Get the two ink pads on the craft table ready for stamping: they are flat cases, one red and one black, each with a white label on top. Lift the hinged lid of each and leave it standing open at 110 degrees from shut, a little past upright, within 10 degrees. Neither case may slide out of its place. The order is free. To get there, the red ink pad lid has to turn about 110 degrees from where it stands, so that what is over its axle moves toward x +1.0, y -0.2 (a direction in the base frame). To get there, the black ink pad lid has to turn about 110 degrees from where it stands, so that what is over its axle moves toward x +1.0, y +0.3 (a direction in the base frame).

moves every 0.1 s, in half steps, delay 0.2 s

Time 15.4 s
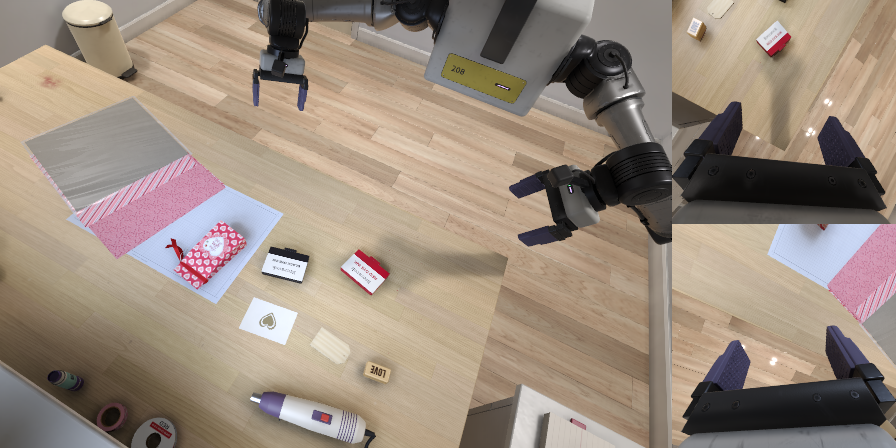C556 R479643426492592462402485484094e472633518 L598628346442581510507493600094e691636359

hold
B500496500
B500485500
B500469500
B500454500
B500444500
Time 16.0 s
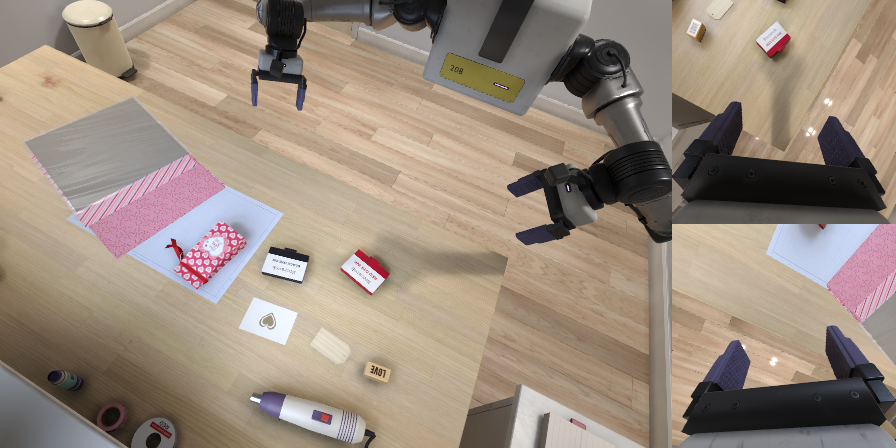C556 R475644428493592462402486484094e467633520 L594628348442581510507493600094e686636362

B500439500
B500438500
B500443500
B500452500
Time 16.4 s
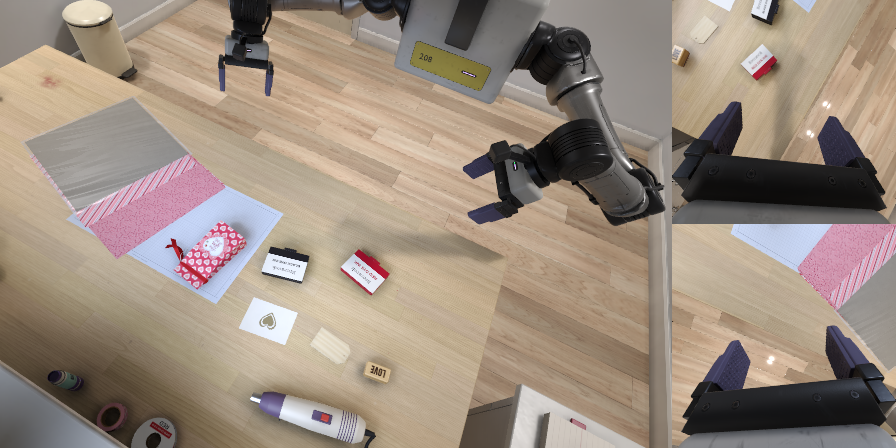C556 R453643439492592462402485484094e446633531 L571628360442581510507493599094e664636372

B500465500
B500480500
hold
hold
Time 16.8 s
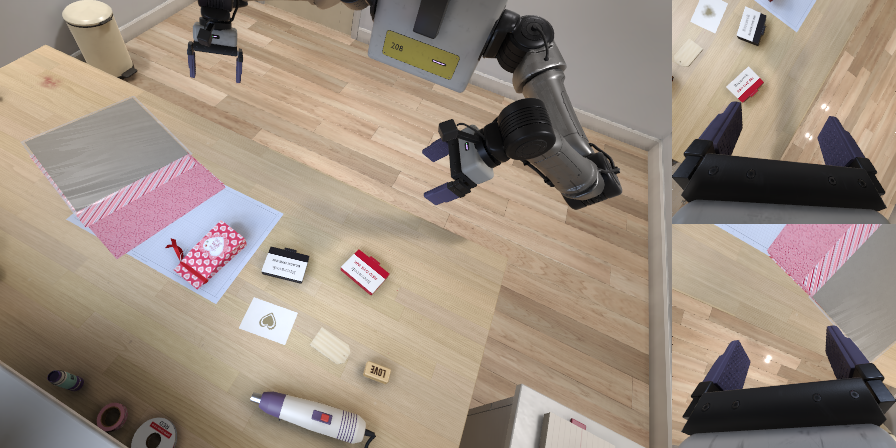C556 R438643447492592462402485484094e432633538 L556628367442581510507493599094e650636379

hold
hold
hold
hold
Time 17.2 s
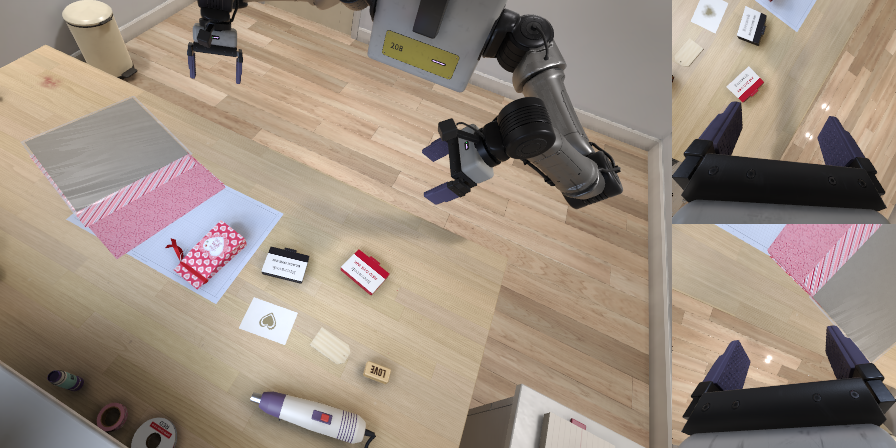C556 R439643446492592462402486484094e432633538 L558628366442581510507493600094e651636379

hold
hold
R512508483497510493489 L487510495499500503500
R525518464493520486478 L473522491497502504500
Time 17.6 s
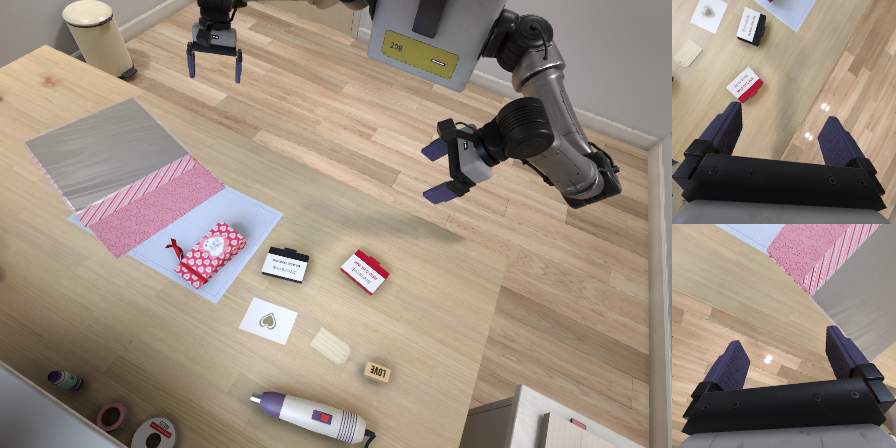C556 R439643446492592462402485484094e432633538 L557628366442581510507493600094e650636379

R540530439490532478500 L459536484495504504500
R551536425487540473469 L449542478495504507500
R561542413483548468500 L438550477495504509500
R564544407481552465476 L434554474495504509500
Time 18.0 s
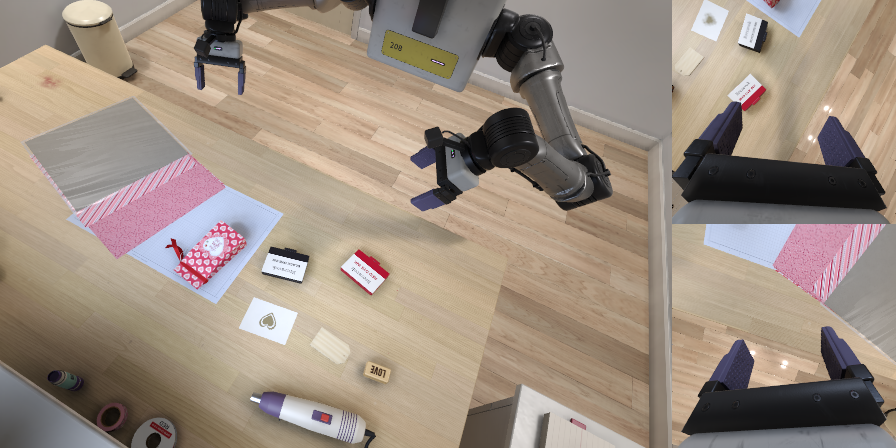C556 R446649436497590457400499505074e433644527 L550634364439579509510496599094e645639379

R565544405481554465500 L434556474494504510500
R563544405483552464483 L434556474494504510500
R563544405481554465500 L434556474494504510500
R562546406480554463487 L432556475494504510500
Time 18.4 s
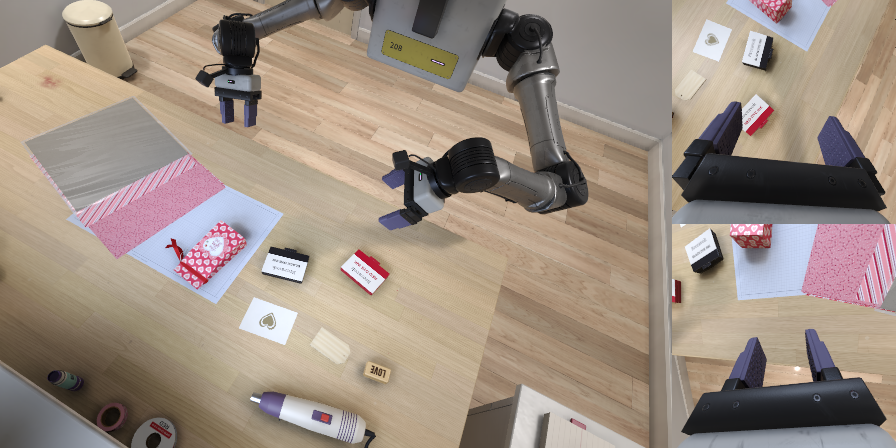C556 R459657416501584446412526539041e440659510 L536646358434575508513500599094e636646380

R561544409480554463500e576578428 L432556475494504510500
R560546407483554464487 L432556475494504510500
R558546408483554464500 L434554474493504508500
R555546407481554465500 L435554476493504508500
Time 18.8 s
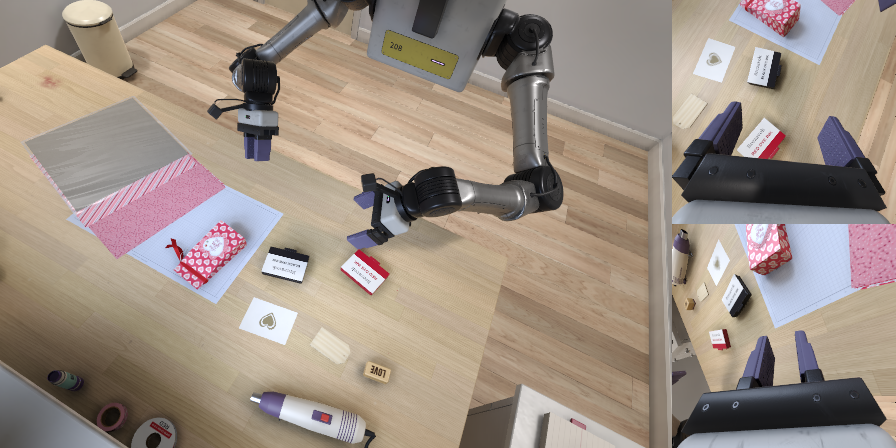C556 R471667397499577436442552563019e455674494 L522657353430571508516505599094e625651381

R553546411481554465500 L433554476494504510500
R551548411481552465500 L435556480494504510500
R543544419483548468500e571522453 L440550482494504510500
R536540427486542471500e498478463 L448542485495502507500
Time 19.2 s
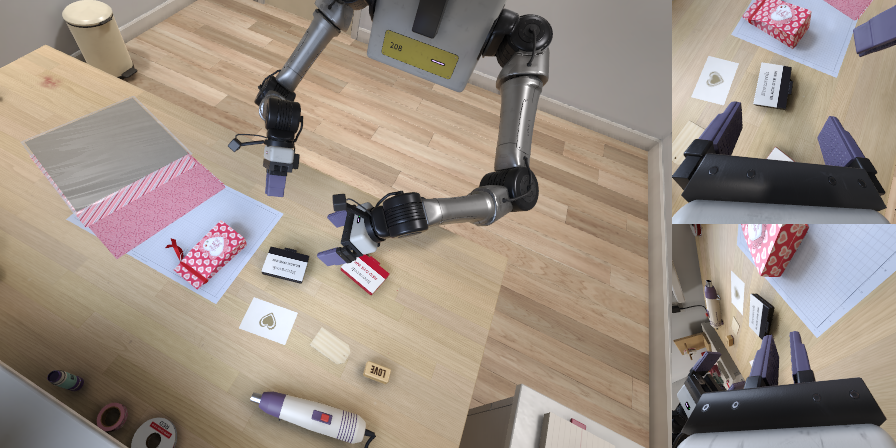C556 R483676378492569428483570569017e475685482 L509668349426567507519511598094e613654384

R520528448489532481500e449450473 L460530490496502506500
R505520469492522488500e445450482 L471518494
R501512484497512493500e464466490 L485510496
R503508492499506494500e480480494 L496506497
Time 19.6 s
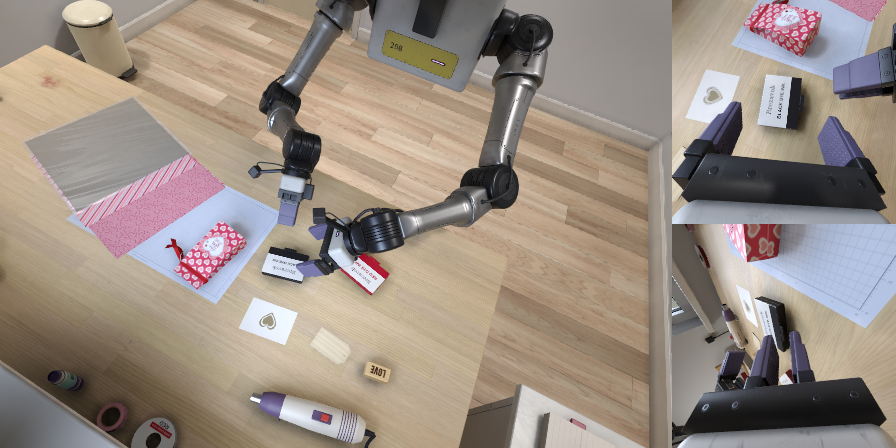C556 R488682367485564425510577564017e472679475 L500675346423564507521514597094e605656387

L499504498498500501500
R499502498500500500500
R498500501
hold
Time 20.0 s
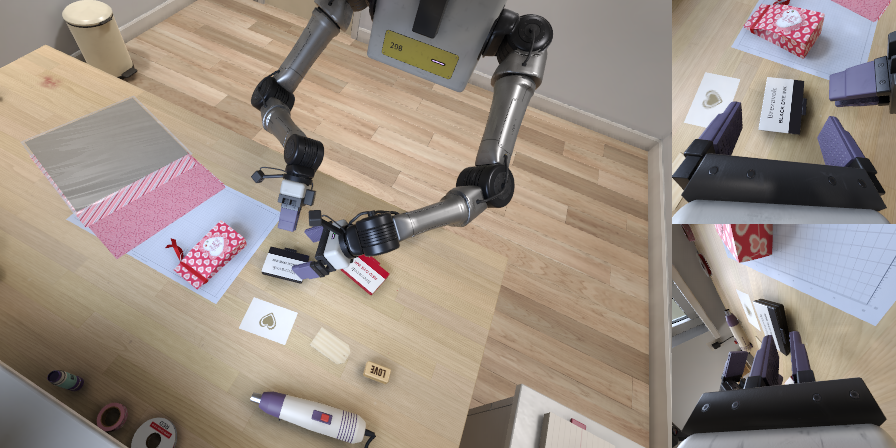C556 R489683366484564425514577563017e470676474 L499676346423564506520515597094e603656387

hold
hold
R501506493 L496510500
R501514484e502494490 L490524498
R503520474e501490484 L488536499
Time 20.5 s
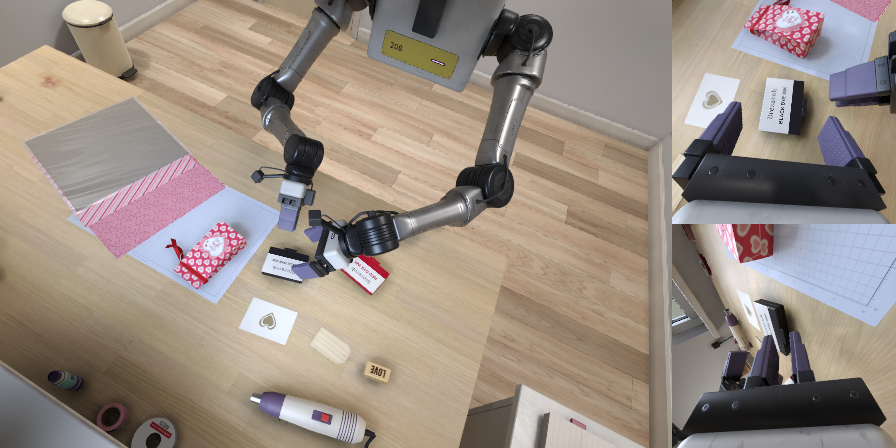C556 R489683365484564425513577563017e470677474 L499677346423564506520515597094e603656387

R503524470e503488479 L490540498500500500488
R505522469e508490479 L495538498
R504520471e508490480 L497534499500498500482
R500514476 L499526498
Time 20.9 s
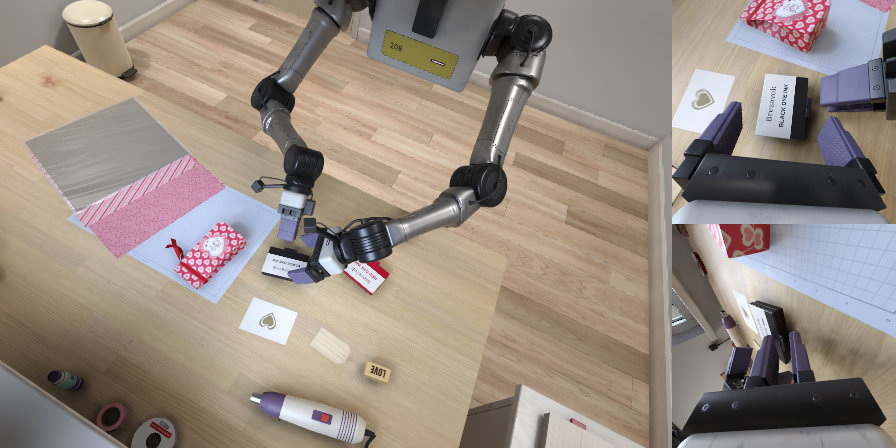C556 R489688359484564425513577563017e471674470 L497684346423564506520515597094e600658389

R498508481 L500518500500500500460
R498504486 L500506500500500500460
R497502490 L500502500500500500460
R499502494 L500502500500500500490
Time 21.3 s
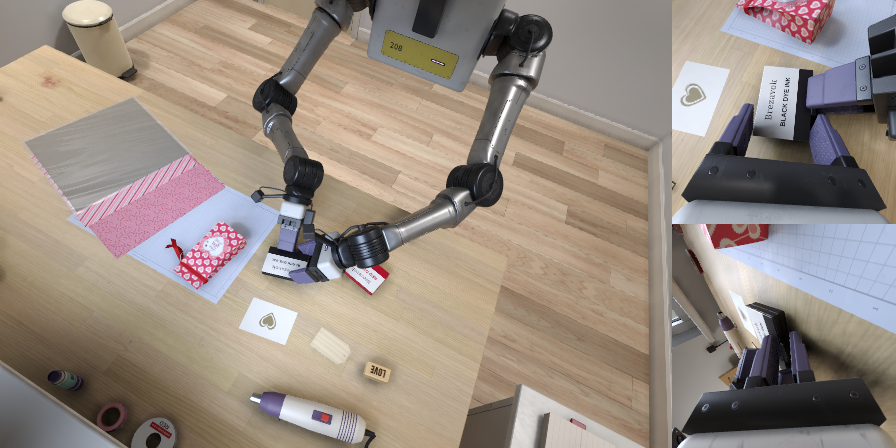C556 R489690355484564425513577563017e472673467 L497688346423563506520515597068e599659390

L500502500500500500490
L500502500500500500490
R499502498500500500491
hold
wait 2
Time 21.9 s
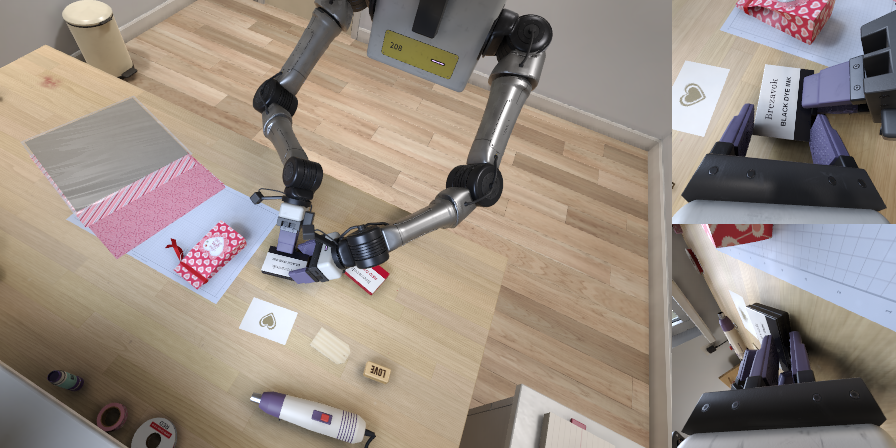C556 R489690355485564425513576563017e472673466 L497688346423563506520514597068e599659390

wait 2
R500498500
R500494500500500500496
R500488500500500500504
R499482498
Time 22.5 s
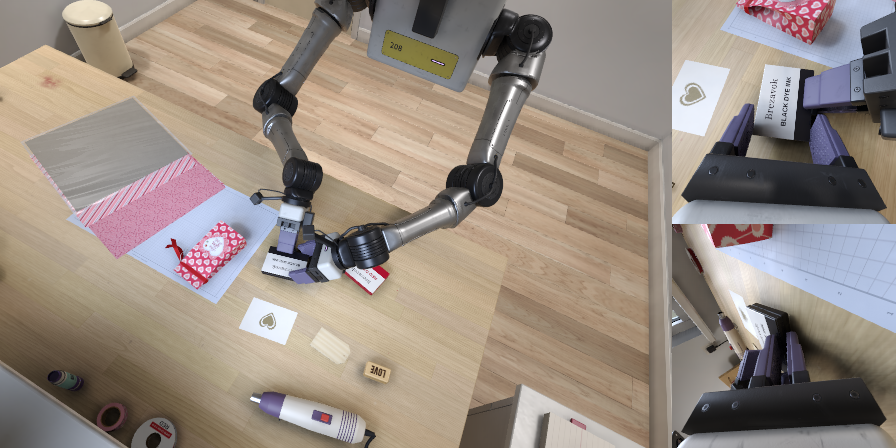C556 R489690355484564425513577563011e472673467 L497688345423563507520514597068e599659390

R500476496501500497510
R499472494499500498503
R499474494 L500506500496500497516
R499476494
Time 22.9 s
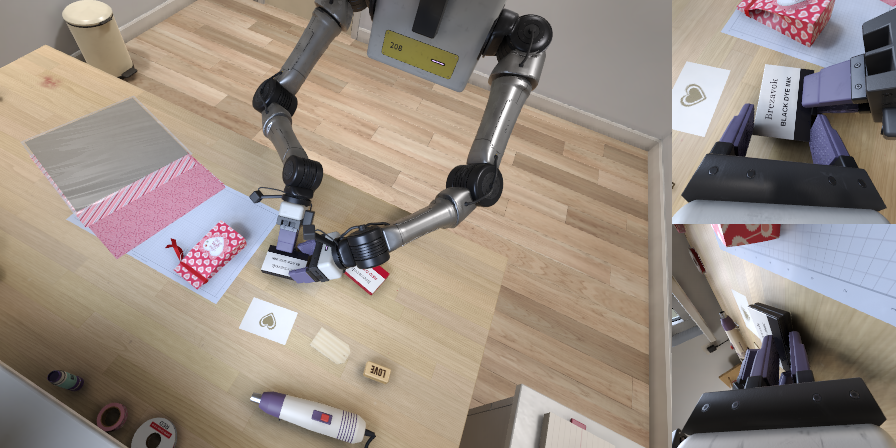C556 R489688354484565425513576563022e472672465 L497687345422562507519514597068e599659390

R499478494 L502512504498502496500
R498480492
R497488493497502499510
hold
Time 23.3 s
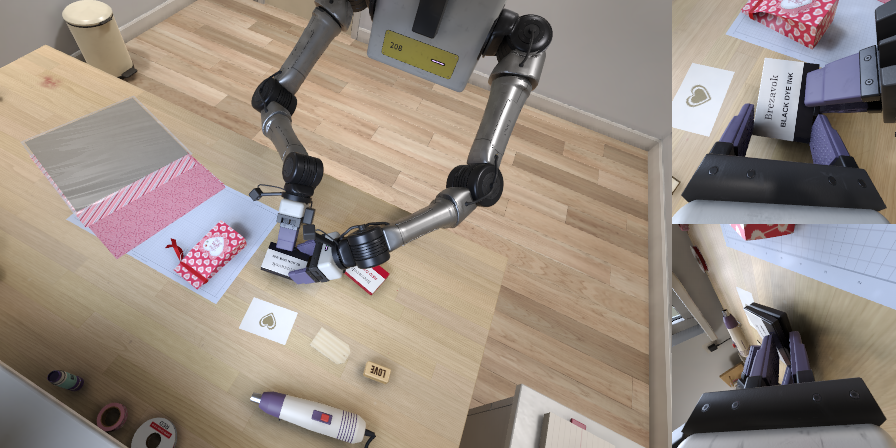C556 R489684354484565425512576563014e472670464 L497687345422563506519514597073e599659390

hold
hold
hold
hold
